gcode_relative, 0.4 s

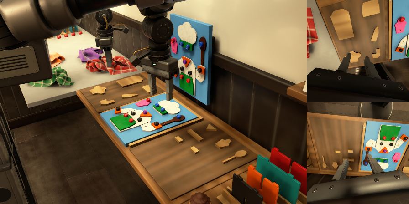R 438 -175 179, 0 0 -100, -45 89 0, 57. L 365 262 149, 0 0 -100, -28 -96 0, 41. Base. Camera 153 -964 607, 27 83 -48, 94 -34 -6

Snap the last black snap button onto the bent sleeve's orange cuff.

M2
